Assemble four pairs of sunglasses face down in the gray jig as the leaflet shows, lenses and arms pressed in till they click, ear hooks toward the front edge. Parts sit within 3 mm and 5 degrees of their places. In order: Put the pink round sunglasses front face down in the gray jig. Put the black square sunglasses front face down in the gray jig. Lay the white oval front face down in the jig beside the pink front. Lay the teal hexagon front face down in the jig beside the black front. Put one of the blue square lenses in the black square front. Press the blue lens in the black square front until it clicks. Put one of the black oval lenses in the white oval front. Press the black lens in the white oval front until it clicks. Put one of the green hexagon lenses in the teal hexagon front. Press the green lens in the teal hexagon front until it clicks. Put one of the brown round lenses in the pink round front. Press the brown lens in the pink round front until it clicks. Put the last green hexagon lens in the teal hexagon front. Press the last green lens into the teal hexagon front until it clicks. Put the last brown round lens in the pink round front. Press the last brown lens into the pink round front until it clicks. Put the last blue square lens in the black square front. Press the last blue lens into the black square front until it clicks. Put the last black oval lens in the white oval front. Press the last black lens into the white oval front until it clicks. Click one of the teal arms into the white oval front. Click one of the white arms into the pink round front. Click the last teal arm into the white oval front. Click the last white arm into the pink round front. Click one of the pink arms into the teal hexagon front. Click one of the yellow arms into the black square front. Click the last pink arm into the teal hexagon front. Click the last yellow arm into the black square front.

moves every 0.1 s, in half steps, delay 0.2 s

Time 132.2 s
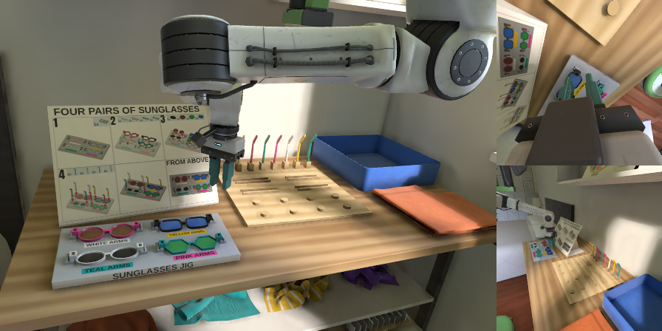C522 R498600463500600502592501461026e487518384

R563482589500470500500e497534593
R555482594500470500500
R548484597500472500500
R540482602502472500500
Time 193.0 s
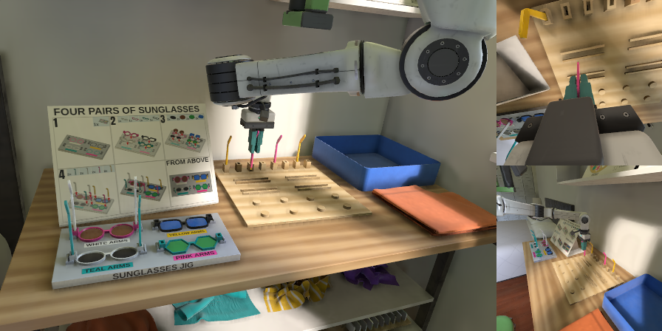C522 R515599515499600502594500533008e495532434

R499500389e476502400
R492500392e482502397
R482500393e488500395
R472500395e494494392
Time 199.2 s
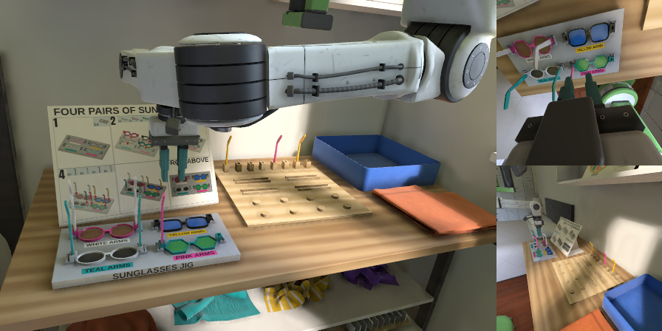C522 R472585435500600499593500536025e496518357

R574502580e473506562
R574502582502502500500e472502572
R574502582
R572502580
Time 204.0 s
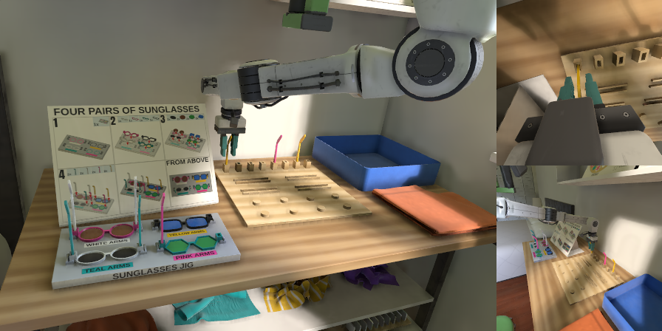C522 R494611542500600503594499534025e512535461

hold
hold
hold
hold
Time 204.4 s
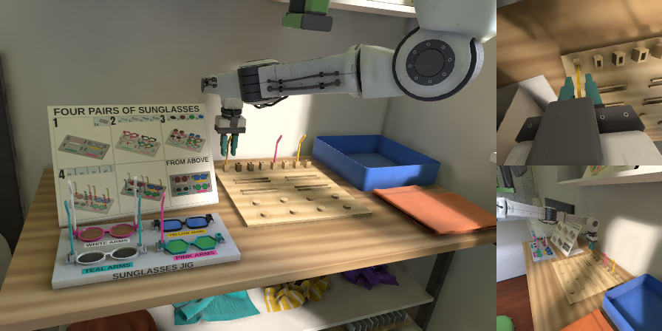C522 R494611542500600503594499534015e512534461

hold
R500492500
R500480500
R500466498e487474495
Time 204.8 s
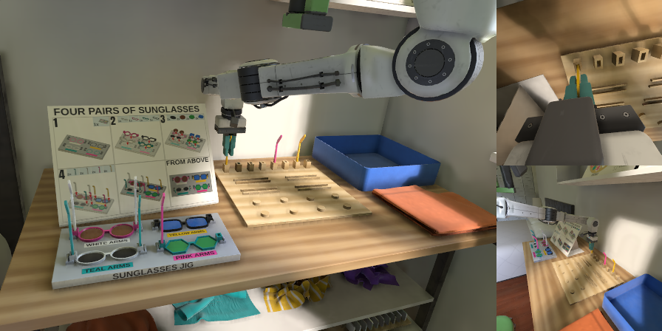C522 R494610542500600503594499534008e512534461

R500456498e487472493
R504454485e475478479
R516464462
R527476436
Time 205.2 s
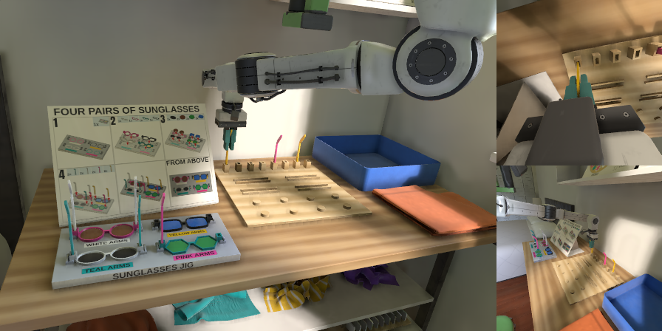C522 R494603541500600503594499534008e509529458

R536488415
R543498404498500498500e451504407
R545500400e457498410
R545500398
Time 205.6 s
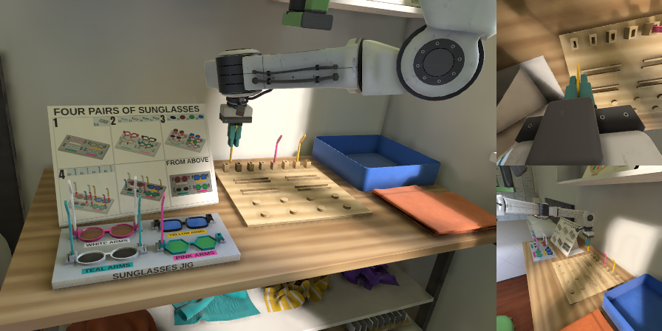C522 R500599527499600504594500534008e497529440

R545500398
R541500399498498498500
R537500399e482500415
R522500397e486494413
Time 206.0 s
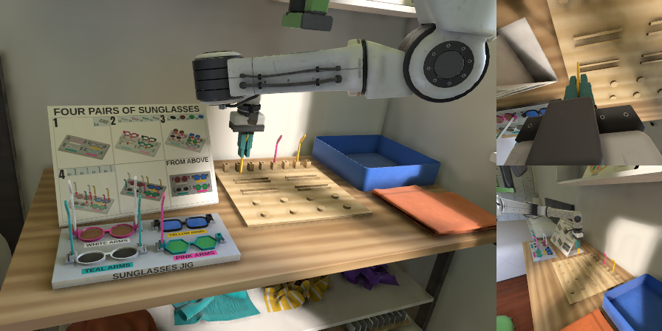C522 R509598505499600503594500534008e490530421

R500500395
R474502398498500498500
R453502407
R436500419
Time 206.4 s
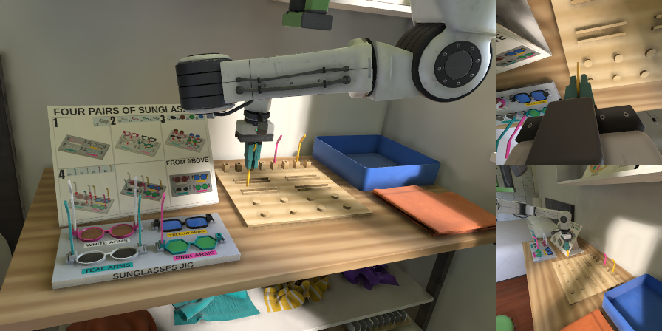C522 R511599483500600503594500535008e487530400

R421500431e507484423
R412500438498498500500e508482433
R410498438e511486438
R410498440e512490446
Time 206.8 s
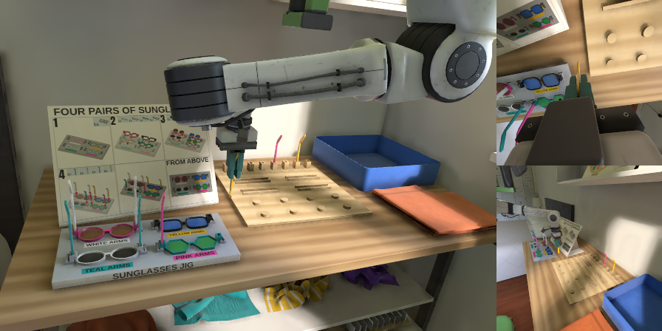C522 R496599466500600502594499535008e488527382

R410500440e511490456
R412500440
R412498440
R417502443498500500500
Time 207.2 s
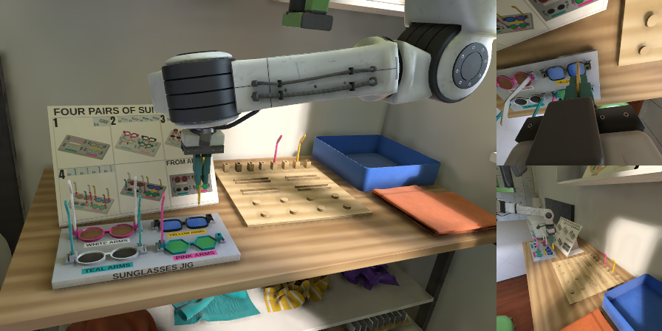C522 R477599453500600501593499536008e491525371

R428508452
R450514466e503498492
R476518483e502502498
R493516495
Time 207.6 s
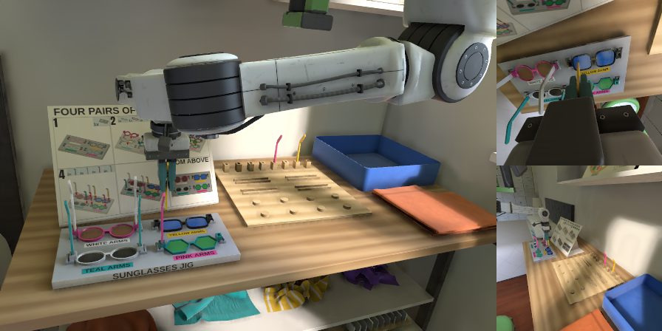C522 R460600442501600501593499535008e492526368

R500510500
R500504500
hold
hold
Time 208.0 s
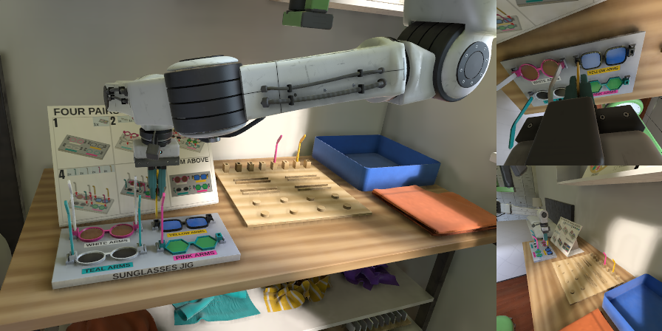C522 R458603441500600500594500535008e492527368

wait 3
R502504500
R502508500
R502510500502498500500
R502510500
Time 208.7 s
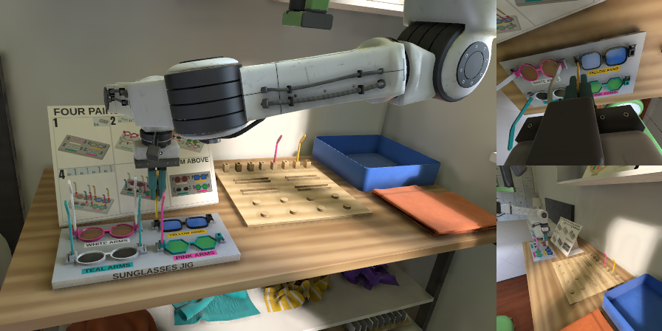C522 R458604441500600500594499535008e492527368

R500510498500500500500
R500512500
R500512500
R500512500
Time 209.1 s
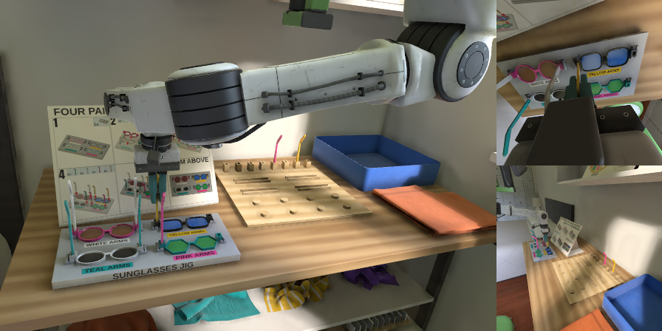C522 R458606441501600501593499536008e493529368

R500518500
R500520500
R500520500
hold
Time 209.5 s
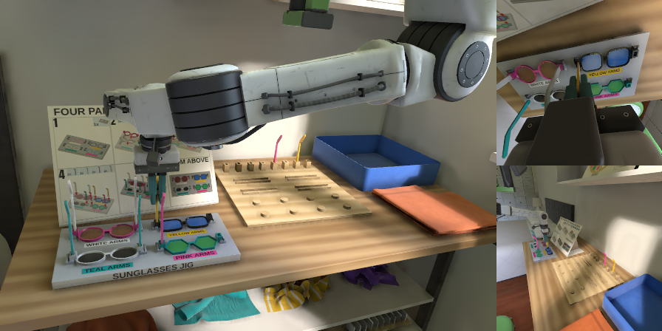C522 R458606441501600501593499536008e493529368

R502514502
R502508502
hold
hold
R500500500
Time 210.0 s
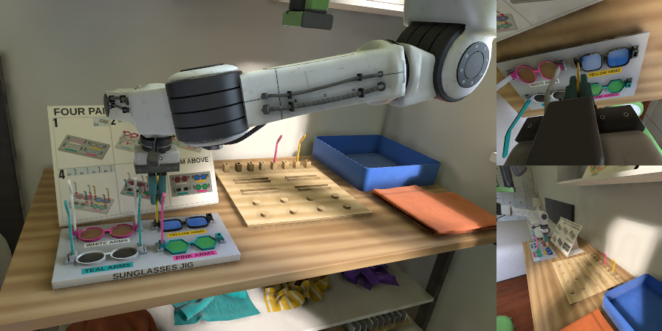C522 R458606441501600501593499536008e493529368

hold
hold
hold
R500500500500500500517
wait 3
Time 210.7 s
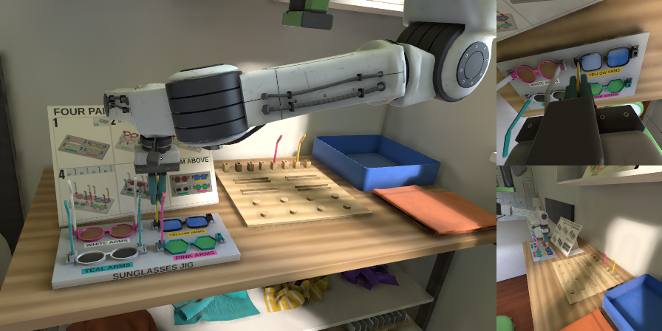C522 R458606441501600501593499536008e493529368

hold
hold
R500494502
R499480508
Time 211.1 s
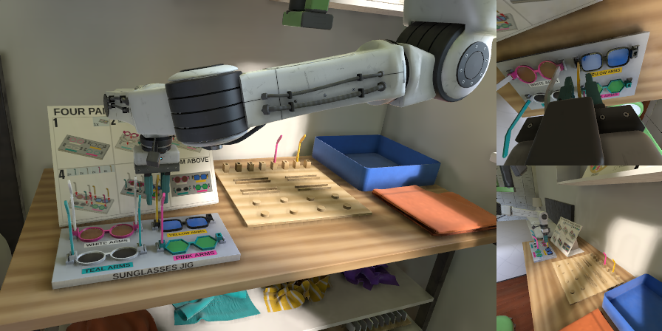C522 R458606441501600501593499536025e493529368

R496458515
R492432519
R499418526e487454514
R520422536e488452516
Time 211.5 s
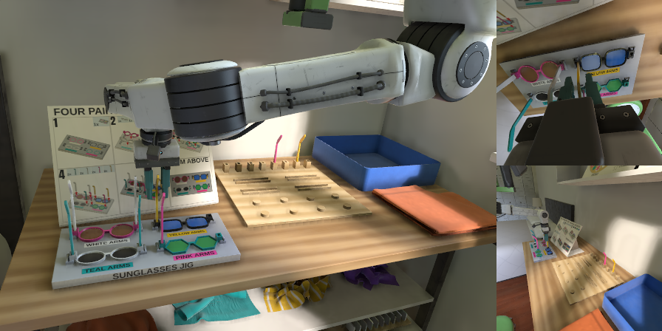C522 R457600443501600501593499536025e491525369

R547442545
R574472550
R588494550
R595502551e493500523
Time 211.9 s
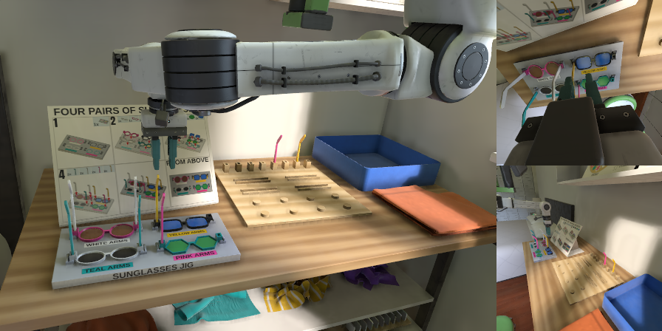C522 R464585451500600501593499536025e489518373

R595500551502502500500
R595500551
R595502551
R595502551e489502560
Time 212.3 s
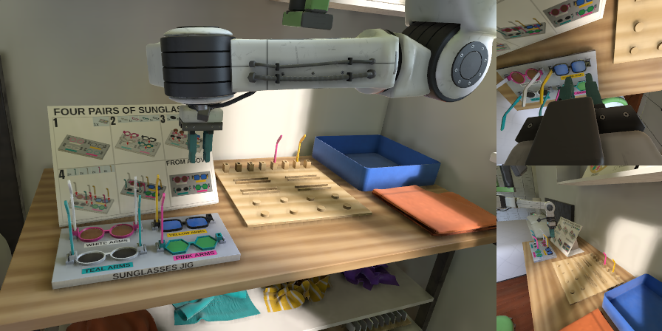C522 R485585462500600501594499535025e488519380

R589502558e492518567
R581502569e497542581
R568502581502500500500
R553502591
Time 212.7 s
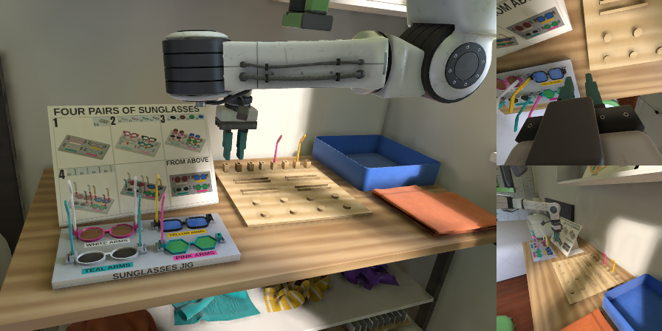C522 R505586474500600501594499535025e486524395

R542500598500502502500
R536502601
R534502601e518498601
R534500601502500500500e523494598
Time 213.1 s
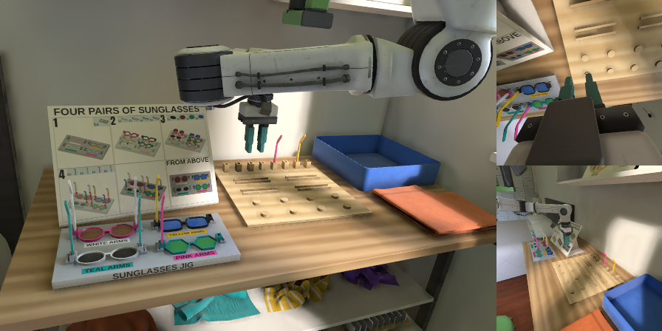C522 R516586494499600501594500534025e488526418

R534500603e532496599
R534500603e537496594
R532502601502502502500
R532500601
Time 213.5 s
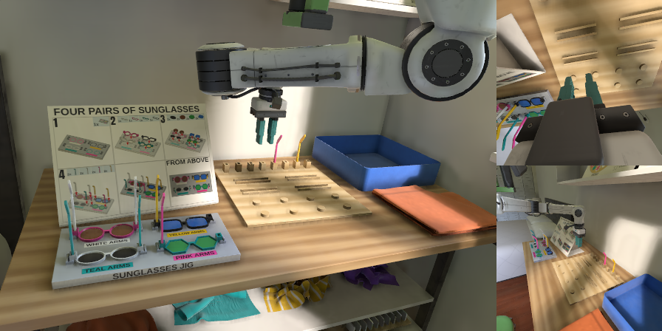C522 R524587516500600502594500534025e496525440

R534500603
R534502603
R531502597
R526502586e566488569
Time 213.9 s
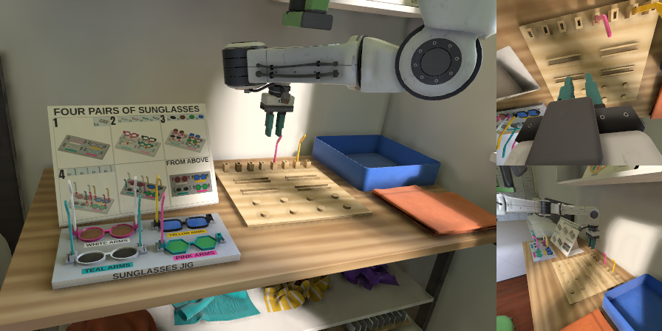C522 R532587538499600502594500534025e509525460

R520504568504502502500
R511506543
R505508522
R499506508
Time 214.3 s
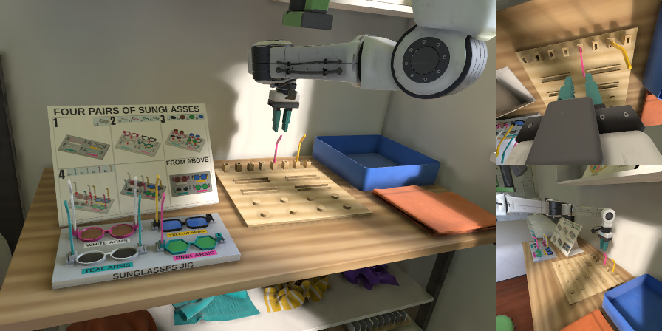C522 R538588554499600503595500533025e522524473

R498504502
hold
R500500500
hold
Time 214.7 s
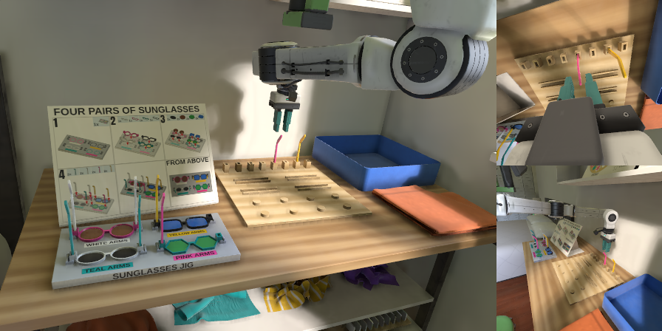C522 R538590556499600503595500533025e523524473

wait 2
R500514500498498498500
R500530500
R500550502
R500560502
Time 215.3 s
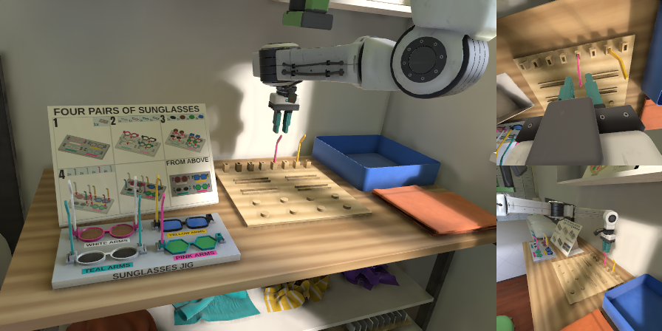C522 R538593556500600502594500533025e524526474

R500566500
R498560500
R498548500
R500532500
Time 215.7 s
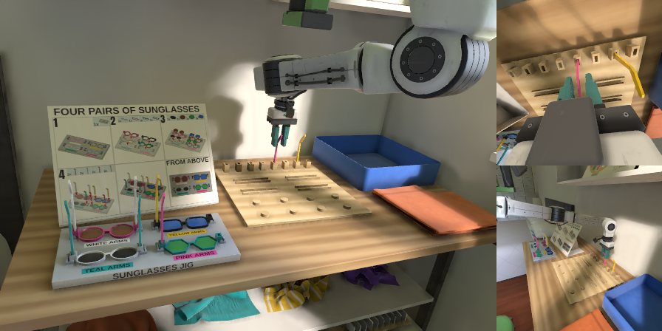C522 R538606557500600502594500534025e528533474

R500514502
hold
hold
hold
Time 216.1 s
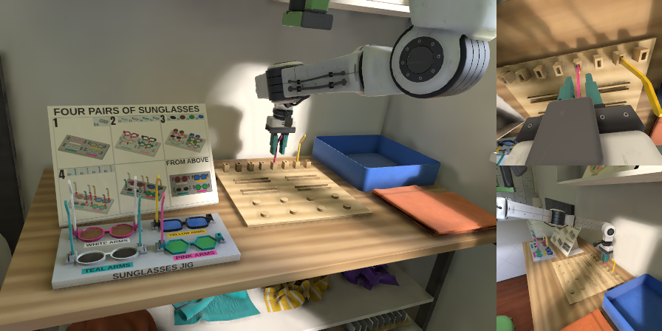C522 R538611557499600503594500533025e529536475

R500498498500500500475
hold
hold
hold
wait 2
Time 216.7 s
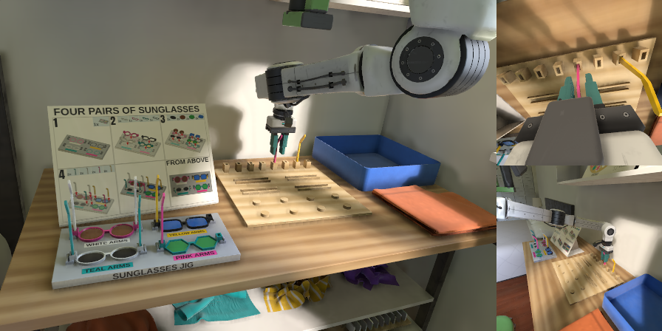C522 R538611557499600502594500533016e529536475

hold
hold
R500492500
R502480500
R502466500e490478501
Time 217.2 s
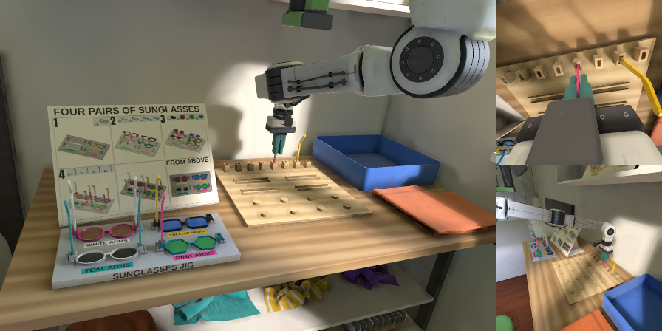C522 R538611557499600502594500533008e529535475

R500454498e484470498
R496454484
R489464461
R480476436
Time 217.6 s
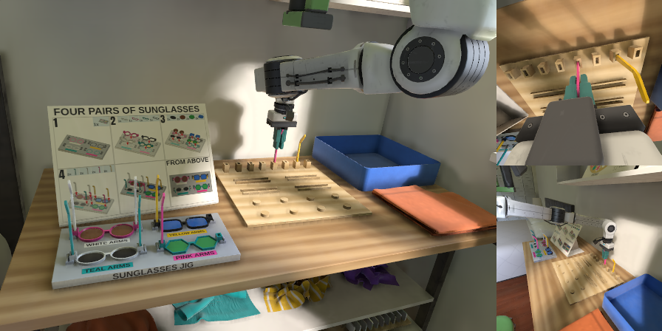C522 R538603556499600503594500533008e525530473

R472490415
R468498401e424506414
R468500397498498498500e431504411
R470500395e439504410
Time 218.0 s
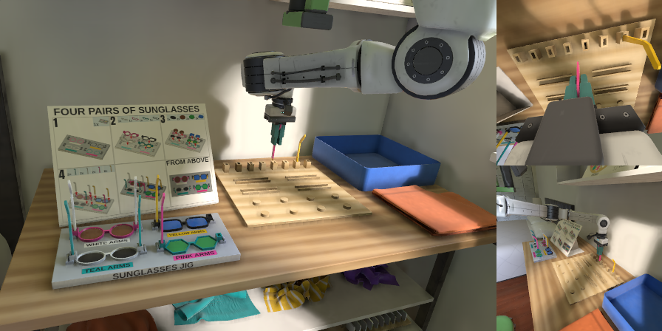C522 R533599541499600503594500534008e509531458

R470502395e447506409
R468500397e453504407
R468500397496500498500e461504408
R470500395e467504403
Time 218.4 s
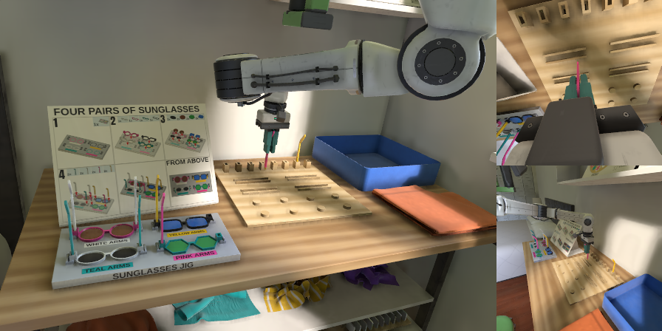C522 R526599519499600503594500534008e496531438

R470502395e470498399
R468500397
R468500399
R468500397
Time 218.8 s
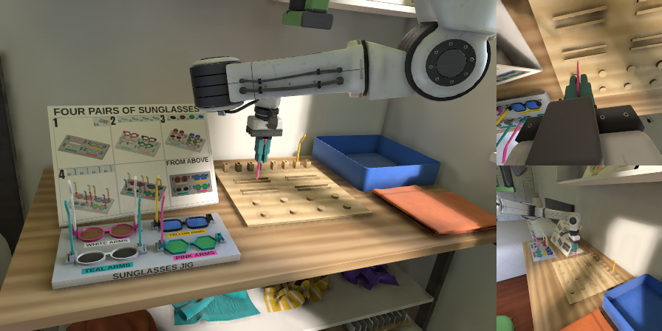C522 R518599497500600502594500534008e489531416

R468500397498498500500
R468500397e502488395
R470500399e508484394
R468500397498500498500e516484393
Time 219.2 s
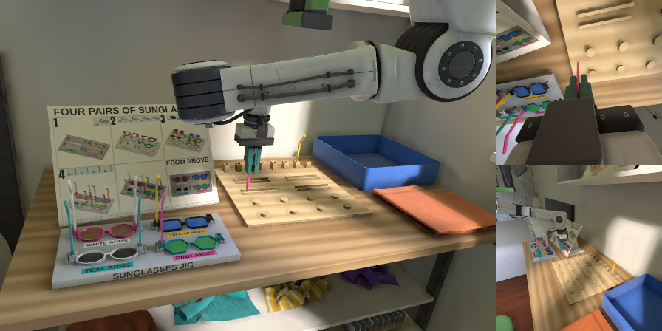C522 R511599475500600501594500535008e488531392

R468500397
R468500399
R470498399
R471502405498498500500
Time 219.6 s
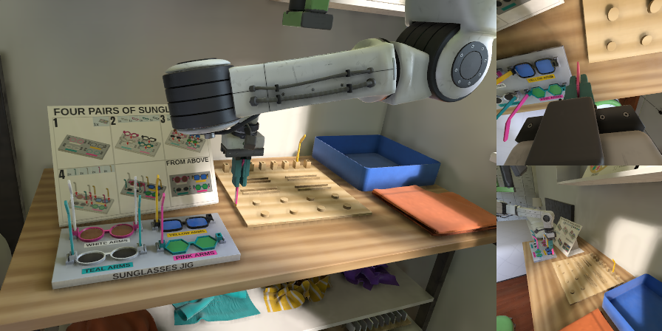C522 R504599453500600501594499535008e492528369

R476508418e536484427
R483514444
R491516473
R497516492
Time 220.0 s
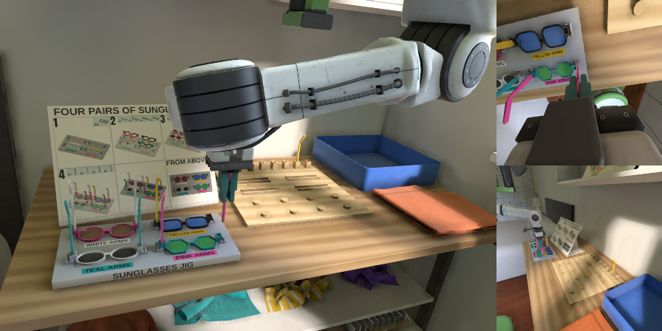C522 R498600434500600500593500536008e500525352

R500510498
R500504500
hold
hold
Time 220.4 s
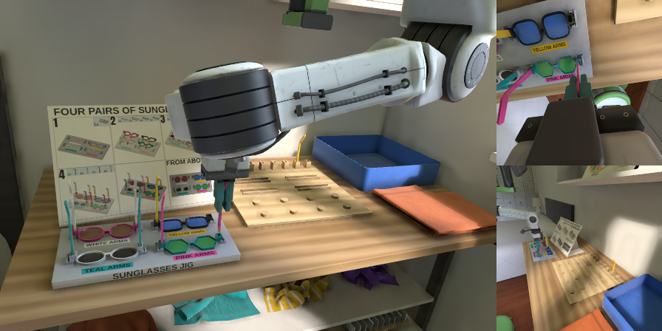C522 R497603432500600500593500536008e500526351

R500500500
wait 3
R502504498498500498500
R502508498
R502510498
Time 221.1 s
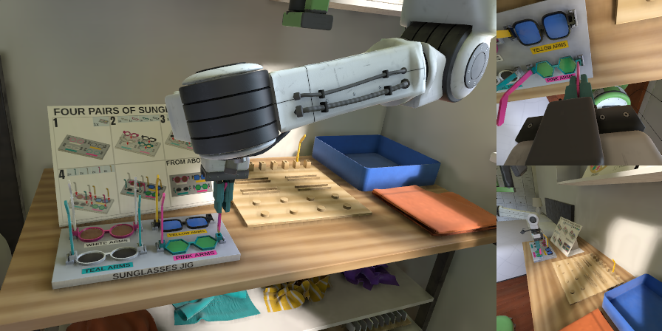C522 R497603432501600499593500536008e500527352

R502510498
R500510500
R500510500
R500510500
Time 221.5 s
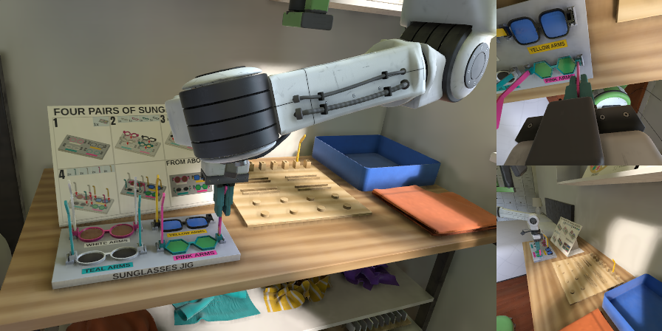C522 R497606431501600499593499536008e500528352

R500512500
R500516500
R500520500
hold
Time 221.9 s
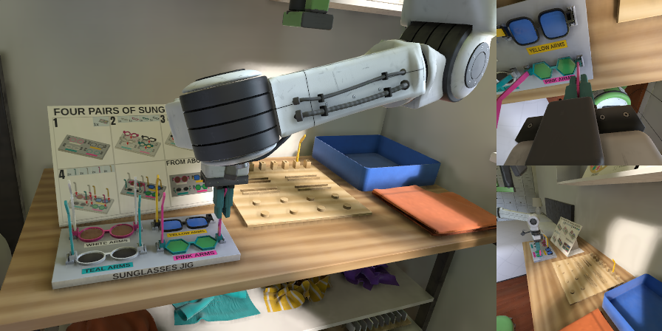C522 R497606431501600499593500536008e500529352

R500518500
R500514500
R500508500
hold
hold
R500500500
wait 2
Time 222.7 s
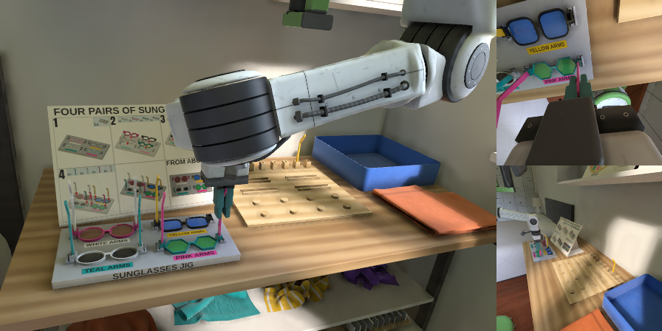C522 R497606431501600499593500536008e500529352

hold
R500500500500500500517
hold
hold
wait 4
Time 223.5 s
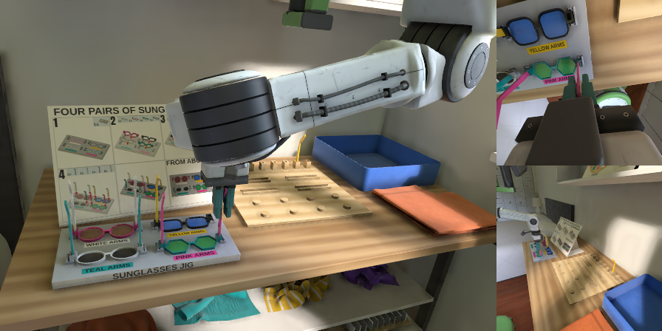C522 R497606431501600499593500536022e500529352

hold
R500494502
R497478506
R493454513
R492426521
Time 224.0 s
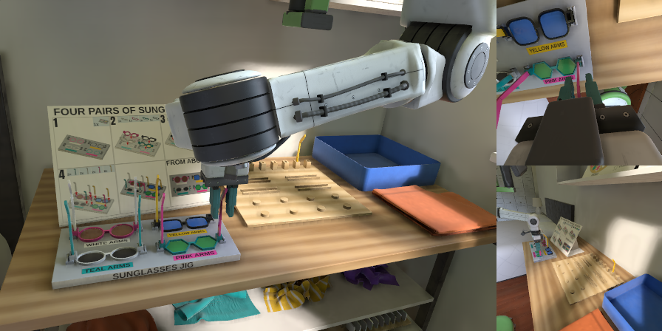C522 R497605432501600499593500536025e500528352

R496414535
R510426555e467460548
R525450578
R539476592
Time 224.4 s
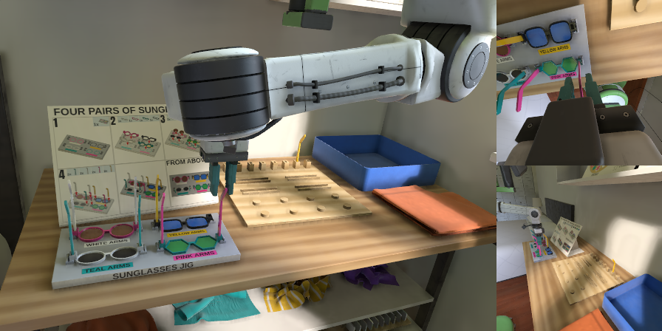C522 R496590438501600499593500536025e495519358

R548496599502502500500
R550502601
R550502601
R550502601502500502500
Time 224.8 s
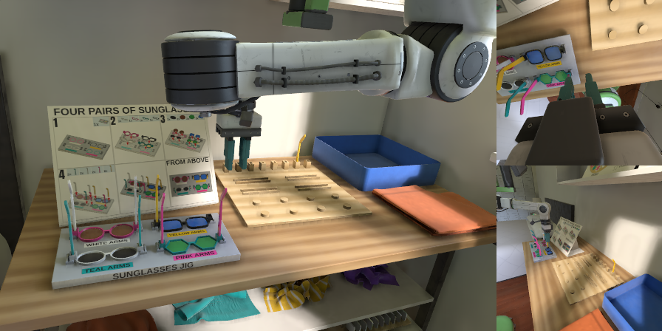C522 R505585458501600499594499535025e488521381

R550502599
R550502599
R550502601
R550502601502502500500
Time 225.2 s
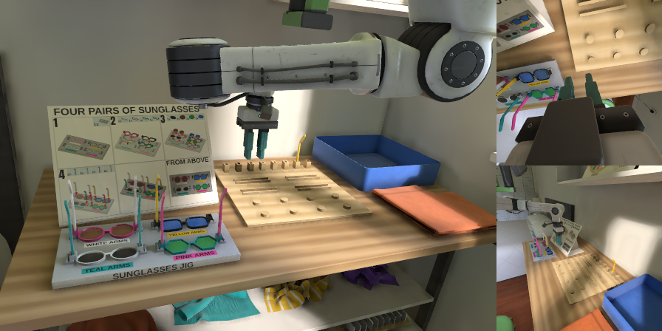C522 R516586479500600500594500535025e486524406

R550500601
R550500599e530516605
R550502599502500502500e536512601
R550502601e542504600
